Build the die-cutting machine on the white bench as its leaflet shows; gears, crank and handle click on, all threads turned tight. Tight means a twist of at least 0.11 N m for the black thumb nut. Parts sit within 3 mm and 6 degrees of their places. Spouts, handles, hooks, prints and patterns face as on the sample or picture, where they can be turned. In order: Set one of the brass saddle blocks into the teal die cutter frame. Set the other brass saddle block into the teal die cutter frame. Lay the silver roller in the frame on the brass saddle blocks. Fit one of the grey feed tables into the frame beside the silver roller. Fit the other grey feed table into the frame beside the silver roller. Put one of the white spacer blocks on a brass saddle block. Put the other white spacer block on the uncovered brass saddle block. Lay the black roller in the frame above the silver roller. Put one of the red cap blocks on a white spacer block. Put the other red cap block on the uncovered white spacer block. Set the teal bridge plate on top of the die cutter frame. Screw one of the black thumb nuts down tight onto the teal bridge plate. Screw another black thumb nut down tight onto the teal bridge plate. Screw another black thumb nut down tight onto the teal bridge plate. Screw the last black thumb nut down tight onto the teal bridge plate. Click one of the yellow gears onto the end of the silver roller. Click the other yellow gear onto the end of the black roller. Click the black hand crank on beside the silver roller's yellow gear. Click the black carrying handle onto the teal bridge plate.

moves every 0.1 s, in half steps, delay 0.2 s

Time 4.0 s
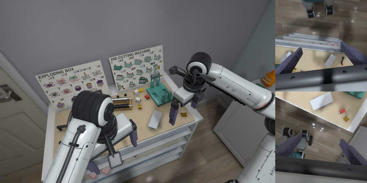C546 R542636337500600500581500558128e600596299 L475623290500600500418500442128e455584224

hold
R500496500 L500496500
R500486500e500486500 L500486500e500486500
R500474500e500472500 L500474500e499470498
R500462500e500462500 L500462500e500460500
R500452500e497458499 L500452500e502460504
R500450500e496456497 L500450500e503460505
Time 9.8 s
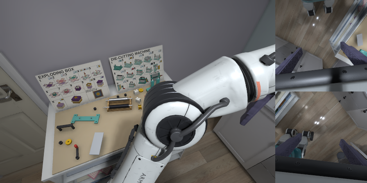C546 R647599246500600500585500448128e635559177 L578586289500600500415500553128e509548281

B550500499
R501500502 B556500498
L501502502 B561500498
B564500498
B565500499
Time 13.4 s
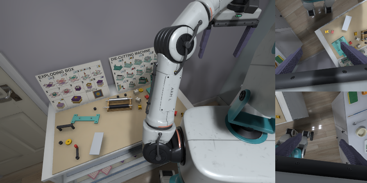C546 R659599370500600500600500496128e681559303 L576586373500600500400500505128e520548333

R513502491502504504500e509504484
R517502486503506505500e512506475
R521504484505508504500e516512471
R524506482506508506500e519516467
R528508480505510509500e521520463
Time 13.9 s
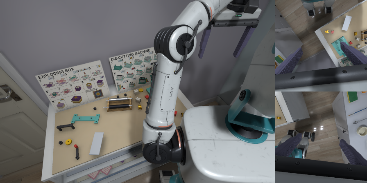C546 R662599367497600502600504492128e683560300 L576586374500600500400500505128e520548333

R526512477504510511500e523524463
R525516475505510513500e525530462
R523520476506508515500e526536461
R519524476506508515500e529540461
R513528477505506518500e528546464
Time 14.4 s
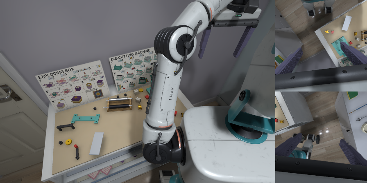C546 R669603361487599508598514483128e689567290 L576586373500600500400500505128e520548333

R506532481504504520500e527552467
R499536485505502522500e527556474
R489538488505500522500e527560478
R477538492505496522500e526564488
R466538496505492522500e524568498
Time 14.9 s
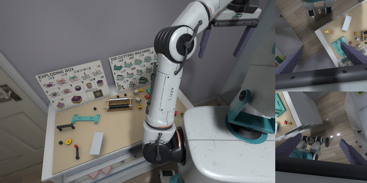C546 R671612356469594515592534481128e697581280 L576586374500600500400500505128e520548333

R456536499503488523500e522568506
R446534502503486523500e518564517
R438530504504484520500e516564525
R433526507502482517500e514560538
R431522508500480513500e510552552
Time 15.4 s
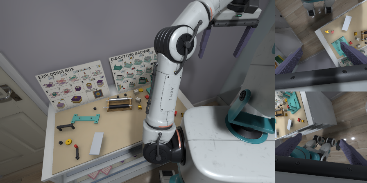C546 R659621356448584515584554492128e704599280 L577586373500600500400500505128e520548333

R432522510499482510500
R436520512497484506500e502540563
R442520515495486503500e498526567 Le496494500
R448522517493490495500e493512567 Le498500501
R450522521490492490500e490502574 Le501506502
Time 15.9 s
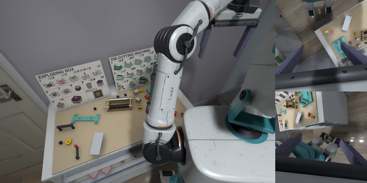C546 R641627358438578505578562505128e706613294 L577586374500600500400500505128e520548333

R457520521491494487500e485492572 Le503504501
R463520520492496481500e481484565
R468518517495496478500e479476562
R473516517497498477500e478470555
R478514519497500474500e477462549
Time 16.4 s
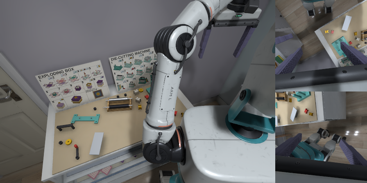C546 R629633364449586494586552505128e703613313 L577586374500600500400500505128e520548334

R484512518501502472500e476456543
R490510515502502474500e474456537
R494508515502504474500e477456529
R500506516504504475500e475456525
R503502514505504477500e478460519
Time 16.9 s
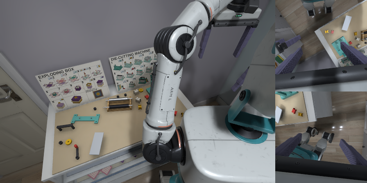C546 R624637368472596493596529504128e696603327 L576586373500600500400500505128e520548334

R504500511505506479500e480462513
R506500511506506481500e481466511
R508500511505504484500e483470507
R507498510504504486500e485474506
R507498508503504489500e489480504
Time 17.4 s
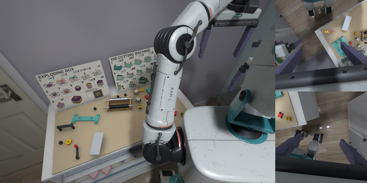C546 R625637372492600498600508500128e690592332 L576586373500600500400500505128e520548334

R505498504502502492500
hold
hold
hold
R500500500 L497520499500510500460
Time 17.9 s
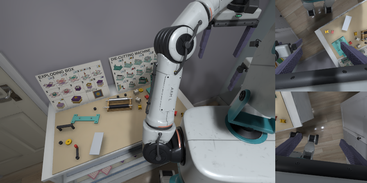C546 R627637373500600500600500498128e688587333 L576586374500600500400500505128e520548334

L494542501500520500460e462508523
L489562501500528500460e449518539
L489572504500532500500e449522539
L489576501500536500500e455520531
L489578501500536500460e462520525
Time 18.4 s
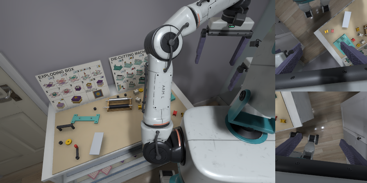C546 R627637373500600500600500498128e688587333 L575597374500600500402500521124e513550338

L489578501500536500460e466522525
L488578502500536500467e469524526
L489578501499538498500e471524527
L489578501500536500500e476526527
L488578502500536500500e479528528
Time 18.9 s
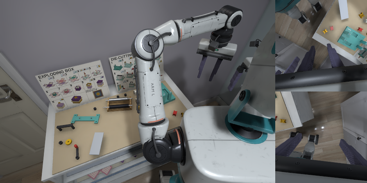C546 R627637373500600500600500498128e688587333 L572618374500600500415500553040e503556346

L489578501500536500500e480530527
L489578501500536500500e482532526
L488578502500536500500e485534526
L488578502500536500500e487536526
L489578501500536500500e488536525
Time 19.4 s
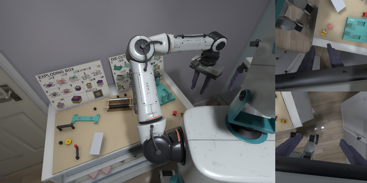C546 R627637373500600500600500498128e688587333 L569640375500600500439500579040e497564354

L489578501500536500500e491536525
L488578502500536500500e493536524
L488578502500536500500e494538522
L489578501500536500500e495540521
L489576501500536500500e495542521
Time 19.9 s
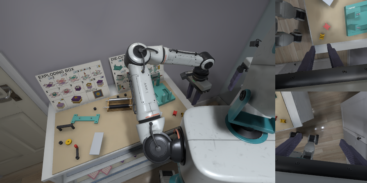C546 R627637373500600500600500498128e688587333 L566662375500600500470500595040e494574361

L489574501500534500500e497540520
L491560500500528500500e497532515
L493544499502520499500e499522510
L497524499502510499500
hold
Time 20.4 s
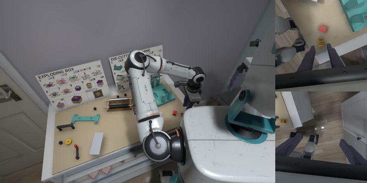C546 R627637373500600500600500498128e688587333 L563681375500600499500501600040e494585366

hold
hold
L501518502
L502536504
L501546502498502501500
L502544499
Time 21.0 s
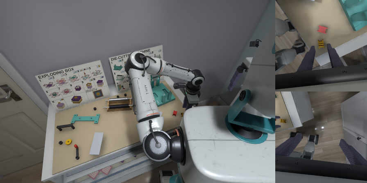C546 R627637373500600500600500498128e688587333 L563684375500600500503500600040e494587367

L500536500
L500524500
hold
L500502500
L500500500
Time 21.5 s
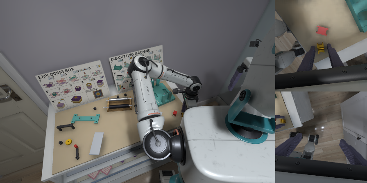C546 R627637373500600500600500498128e688587333 L563694376500600499503501600040e496593370

L500500500500500500460
hold
hold
hold
hold
hold
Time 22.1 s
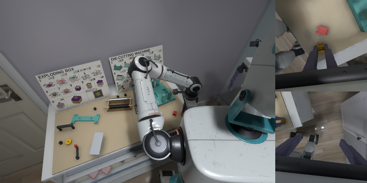C546 R627637373500600500600500498128e688587333 L563695375500600499503501600021e496593370

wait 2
L497478504500496500500e496480493
L491454509500492500500
L478438526500486500500
L464432542500478500500
L453432553500474500500
L451436556500474500500
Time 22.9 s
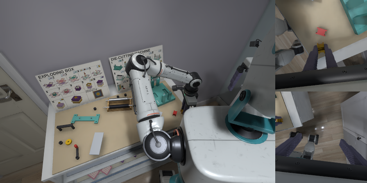C546 R627637373500600500600500498128e688587333 L561686378500600500497500600021e493588367

L450438559501474502500e468476479
L448442560501474502500e475476479
L448446560501474502500
L449456557500476500500
L462482543500482500500
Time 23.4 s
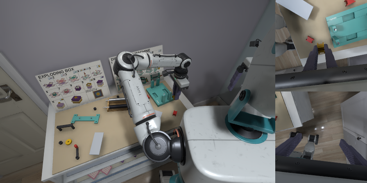C546 R627637373500600500600500498128e688587333 L547669394500600500473500596021e482582362

L476512527501488502500
L489534513501494502500
L497540504
L500528500
hold
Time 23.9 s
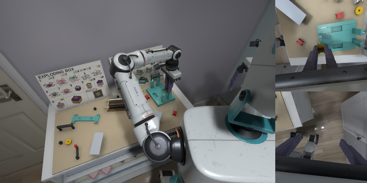C546 R627637373500600500600500498128e688587333 L539667404500600499459500591021e479584361

hold
hold
hold
L498510501
L498522501e501504502
L498536501e503508505
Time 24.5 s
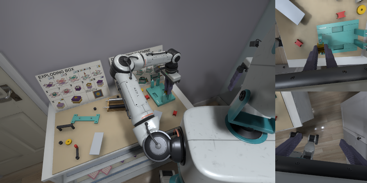C546 R627637373500600500600500498128e688587333 L539670404500600500459500591021e479586362

L500546500502502499500
L500560500
L500564500500500500500
L500550500
L500532500
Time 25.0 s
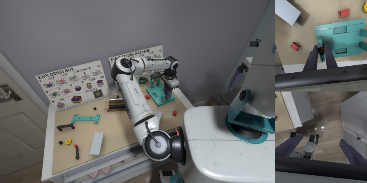C546 R627637373500600500600500498128e688587333 L538683404500600500459500591021e479590364

L500516500
hold
hold
hold
L500498500500500500510
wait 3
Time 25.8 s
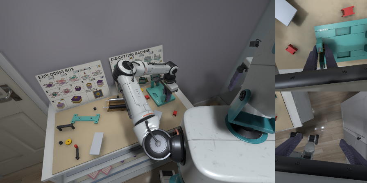C546 R627637373500600500600500498128e688587333 L538689404500600500459500591021e480594365

hold
hold
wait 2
L500472500e501480493
L500440500e498466488
L502414499e493460483
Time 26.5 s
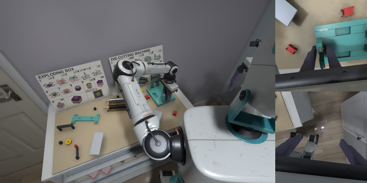C546 R627637373500600500600500498128e688587333 L538689404500600500459500591031e480594365

L499408498500498500500e492460481
L485428497500488500500e487468480
L469456494500476500510
L456478490498466501500
L446490488498462501500
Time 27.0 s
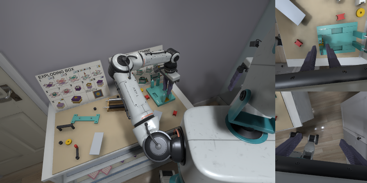C546 R627637373500600500600500498128e688587333 L536668404500600501453499589031e478584361

L443500488500462500500
L442504486500462500500e459496470
L442506486500462500500e460498469
L443508488500462500500e457512471
L443512488498462501500e454526475
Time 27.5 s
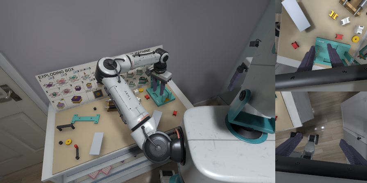C546 R627637373500600500600500498128e688587333 L521666400500600501425500567041e467582353

L443514488498462501500
L445516487500462500500
L446520488500462500500e460530472
L446524488500462500500e463534474
L449530489498460501500e468528474
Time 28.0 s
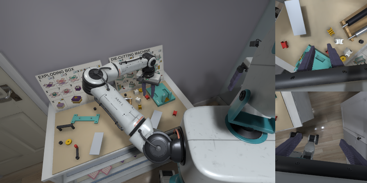C546 R627637373500600500600500498128e688587333 L506670397500600501406500535041e455587345

L456534490500462500500e472532479
L463540491500464500500e476534481
L474536494500470500500
L487530498500478500500
L497518499500488500500
